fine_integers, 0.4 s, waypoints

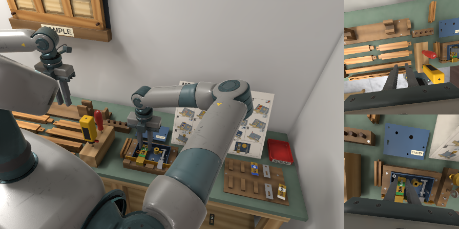R 520 60 60, -1 0 -100, 28 -96 0, 27. L 426 386 231, -1 0 -100, 28 -96 0, 24. Base. Camera -41 -332 805, 69 34 -64, 47 -88 5
52027,5978,6003,31067,4400,-117,2748,42577,38555,23125,31078,4435,-125,2446,0,0,0

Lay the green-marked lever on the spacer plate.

51995,5918,5409,31032,4518,-185,2266,42560,38483,23154,31099,4439,-110,2446,19,3,5
